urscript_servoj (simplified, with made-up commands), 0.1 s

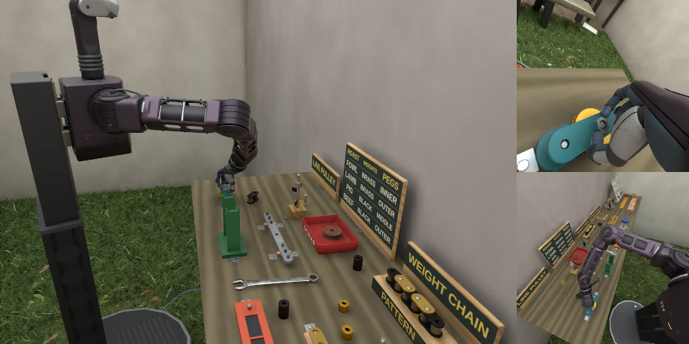R joints 92 39 -128 97 -45 35 100, 423 -85 37, 0 0 -100, -23 97 0, 13, tips 14 21 91, 16 55 92, 6 37 53, -8 36 47, -18 35 42. Torso joints 722. Base. Camera -107 -1163 593, 49 79 -37, 85 -53 0
servoj([1.6031, 0.6744, -2.2366, 1.6901, -0.7936, 0.6101, 1.7378])
rq_move(215)
set_thumb([0.014, 0.021, 0.091])
set_index([0.016, 0.055, 0.092])
set_middle([0.006, 0.037, 0.053])
set_ring([-0.008, 0.036, 0.047])
set_little([-0.018, 0.035, 0.042])
set_torso([0.722])
set_base([0.000, 0.000, 0.0000])

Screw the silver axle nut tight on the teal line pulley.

servoj([1.5434, 0.5981, -2.1445, 1.5437, -0.7795, 0.9049, 1.4467])
rq_move(209)
set_thumb([0.014, 0.021, 0.090])
set_index([0.015, 0.058, 0.092])
set_middle([0.006, 0.036, 0.058])
set_ring([-0.008, 0.035, 0.051])
set_little([-0.018, 0.034, 0.043])
set_base([0.000, 0.000, 0.0002])
